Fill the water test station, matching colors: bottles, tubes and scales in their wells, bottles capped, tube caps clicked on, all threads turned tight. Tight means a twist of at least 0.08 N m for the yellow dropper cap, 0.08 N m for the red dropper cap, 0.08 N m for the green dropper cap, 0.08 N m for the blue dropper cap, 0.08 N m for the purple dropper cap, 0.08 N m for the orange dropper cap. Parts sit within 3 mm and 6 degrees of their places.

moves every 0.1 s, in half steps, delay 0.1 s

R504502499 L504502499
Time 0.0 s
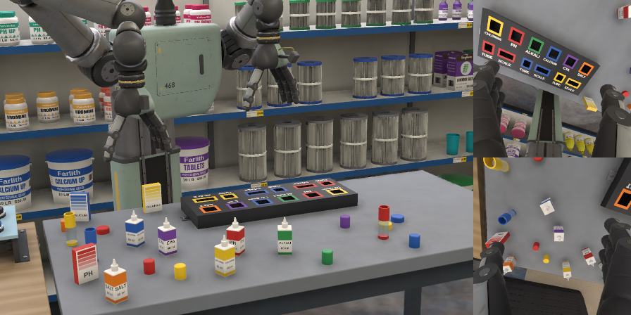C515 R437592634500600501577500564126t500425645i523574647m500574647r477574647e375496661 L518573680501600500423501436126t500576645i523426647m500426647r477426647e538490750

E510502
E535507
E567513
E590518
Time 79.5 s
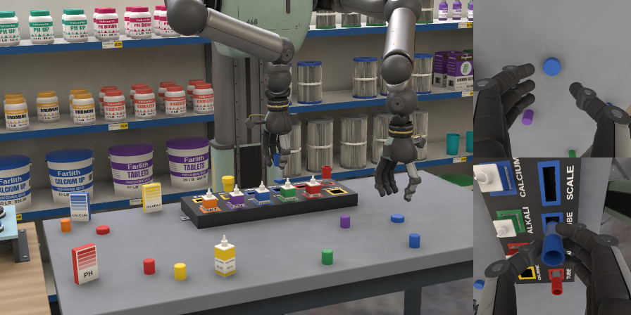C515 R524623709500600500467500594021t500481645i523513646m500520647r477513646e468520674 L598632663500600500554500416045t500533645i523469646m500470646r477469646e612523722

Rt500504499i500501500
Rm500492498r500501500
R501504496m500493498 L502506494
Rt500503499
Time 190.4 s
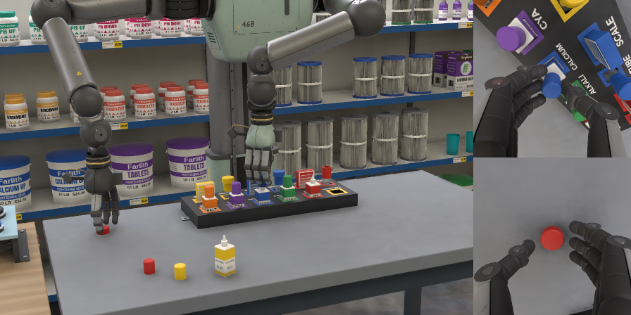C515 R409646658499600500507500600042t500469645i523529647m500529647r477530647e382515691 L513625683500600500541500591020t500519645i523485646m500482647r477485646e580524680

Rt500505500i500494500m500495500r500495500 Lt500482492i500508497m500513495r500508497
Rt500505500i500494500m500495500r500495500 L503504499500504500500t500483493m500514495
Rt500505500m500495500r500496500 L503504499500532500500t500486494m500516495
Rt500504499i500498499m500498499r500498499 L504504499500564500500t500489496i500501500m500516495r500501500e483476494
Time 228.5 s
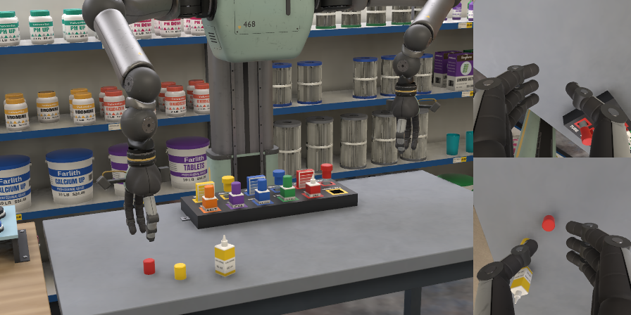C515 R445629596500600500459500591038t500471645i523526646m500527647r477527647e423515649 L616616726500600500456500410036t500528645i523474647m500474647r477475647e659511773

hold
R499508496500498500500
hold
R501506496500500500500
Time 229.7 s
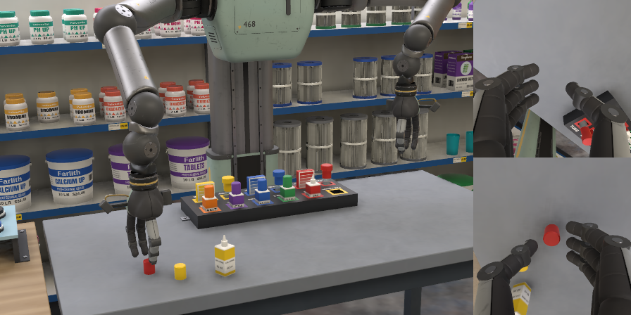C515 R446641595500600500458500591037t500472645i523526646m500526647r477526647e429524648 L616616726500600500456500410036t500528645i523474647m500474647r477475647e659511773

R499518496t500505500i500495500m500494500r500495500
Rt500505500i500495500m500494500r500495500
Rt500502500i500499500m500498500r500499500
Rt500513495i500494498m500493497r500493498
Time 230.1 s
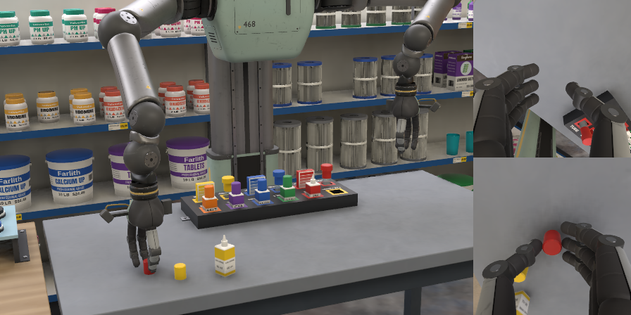C515 R446645595500600500459500591024t500478645i523520646m500520647r477520647e430526648 L616616726500600500456500410036t500528645i523474647m500474647r477475647e659511773

Rt500525488i500488495m500487494r500488495
R499502496t500530484i500484494m500482493r500484494
R499490496t500523488i500489496r500489496
R499472496t500516493i500495499m500474491
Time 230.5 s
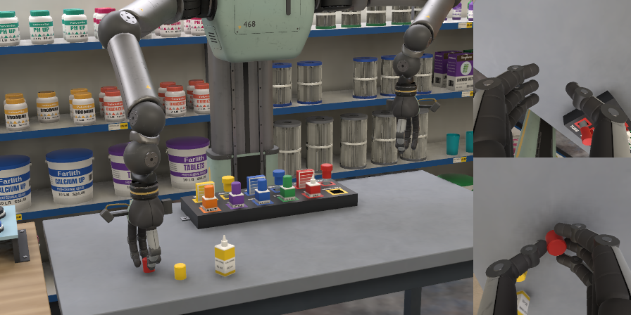C515 R446644595500600500459500591018t500488641i523509643m500524647r477509643e430526648 L616616726500600500456500410036t500528645i523474647m500474647r477475647e659511773

R499446496t500509497m500477493r500499501
R501424498t500505499i500502502m500478493r500503502e447430512
R508402503t500502500i500504502m500481494r500505502e440424520
R520394517502494501500t500500501i500506503m500483495r500506502e437426525
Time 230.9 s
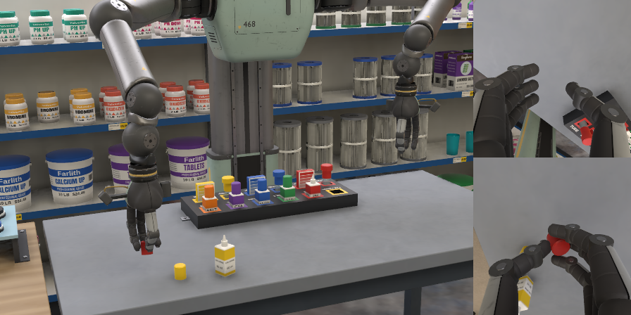C515 R446629595500600499459501591018t500490642i523505642m500525648r477506643e423514649 L616616726500600500456500410036t500528645i523474647m500474647r477475647e659511773

R548422546502476501500t500499501i500507502m500486496r500506502e444440528
R576452570500456500500t500499501i500506502m500488497r500506502e460452525
R588480584502436501500t500499500i500505502m500490497e473472516
R593498588502422501500m500492498r500504502e489478507
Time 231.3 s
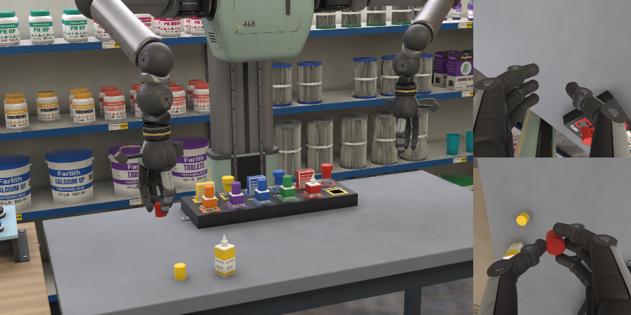C515 R456614605500600499443501582020t500484644i523511645m500521647r477511645e418505651 L616616726500600500456500410036t500528645i523474647m500474647r477475647e659511773

R595504589500414500500i500503501e502492501
R593506588500414500500i500501500m500492498e508502496
R590504589502416501500t500505499r500499500e520504490
R593504588502416501500t500506498i500499499m500492497e540496482
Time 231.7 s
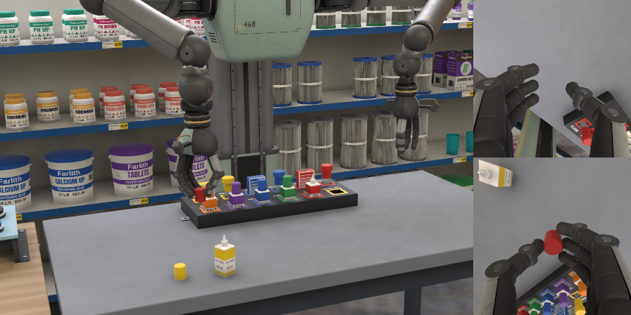C515 R476614625500600499406500533020t500481645i523515646m500519647r477515646e421504650 L616616726500600500456500410036t500528645i523474647m500474647r477475647e659511773

R594506591500414500500t500507498i500498500r500498499e558494477
R593504588500416500500m500491497e567490476
R592504590502414501500t500506498i500499500e580494476
R592504590502416501500t500505499m500493498e594496479
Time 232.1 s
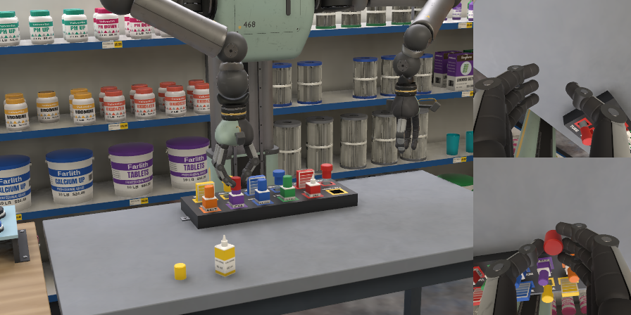C515 R499613648500600499408500461020t500482645i523513646m500519647r477513646e441504643 L616616726500600500456500410036t500528645i523474647m500474647r477475647e659511773

R592504590500416500500t500504499i500501500r500501500e607492483
R592504590500414500500
R591504592500414500500t500503499
R590504589502416501500m500494498
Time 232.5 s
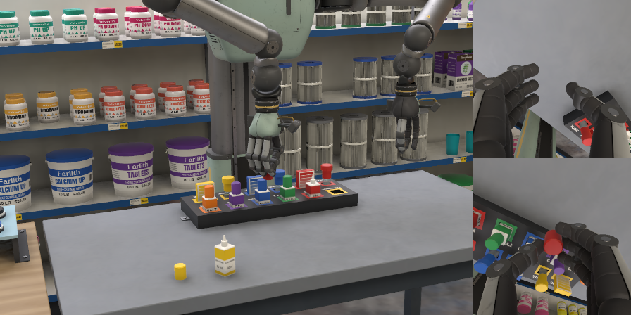C515 R517613666500600499445499417020t500482645i523514646m500519647r477514646e460504640 L616616726500600500456500410036t500528645i523474647m500474647r477475647e659511773

R590504589502418501500
R586506584501426498500m500493498
R573510571501448498500t500504499m500492498
R557516557500468500500
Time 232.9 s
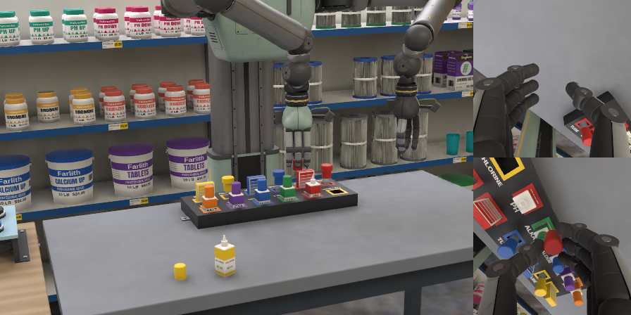C515 R537614686500600500503500400020t500482645i523514646m500519647r477514646e488505645 L617616726500600500456500410036t500528645i523474647m500474647r477475647e659511773

R533522532500486500500
R515524513503496499500
R504516501m500494498
hold
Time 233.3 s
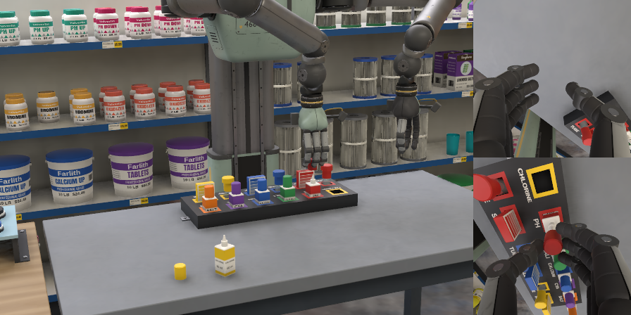C515 R546618695500600500519500402020t500481645i523514646m500519647r477514646e500508650 L617616726500600500456500410036t500528645i523474647m500474647r477475647e659511772

hold
Rt500503499i500501500
R501504498
R501514498
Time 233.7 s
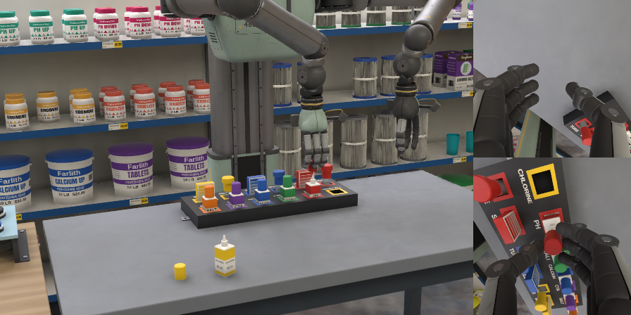C515 R546618695500600500519500402020t500481645i523514646m500519647r477514646e500509650 L616616726500600500456500410036t500528645i523474647m500474647r477475647e659511772

R499522496
R499526496t500505498m500493498
R499524496i500499500
R499522497
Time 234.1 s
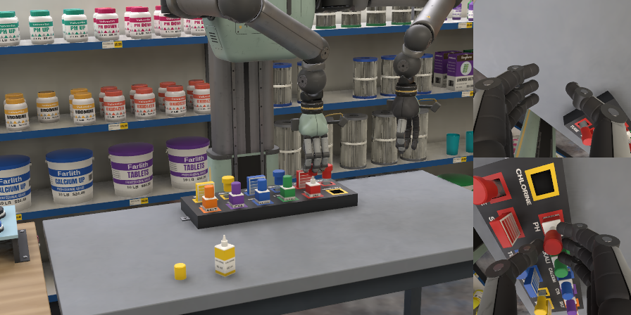C515 R546622695500600500519500402020t500481645i523515646m500519647r477514646e500512650 L616616726500600500456500410036t500528645i523474647m500474647r477475647e659511772

R501520498t500508497i500498499m500491497r500498499
R501514498t500515494i500494498m500487495r500495498
R499510496t500521491i500491497m500483494r500491497
Rt500521490
